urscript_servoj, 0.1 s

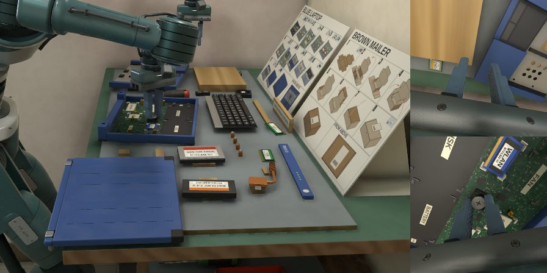R joints 78 23 -97 110 -104 83 -24, 363 -37 41, -1 0 -100, -92 -39 0, 18. L joints 100 38 -115 52 -72 80 -95, 597 374 135, 0 0 -100, -97 26 0, 30. Torso joints 420. Base. Camera 58 -1324 506, 31 88 -37, 95 -32 3
servoj([1.3609, 0.4095, -1.6950, 1.9214, -1.8191, 1.4419, -0.4270]) # right
rq_move(213) # right
servoj([1.7406, 0.6703, -2.0145, 0.9048, -1.2528, 1.3936, -1.6546]) # left
rq_move(185) # left
set_torso([0.420])
set_base([0.000, 0.000, 0.0000])

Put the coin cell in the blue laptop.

servoj([1.3552, 0.4145, -1.7003, 1.9289, -1.8272, 1.4378, -0.4229]) # right
rq_move(235) # right
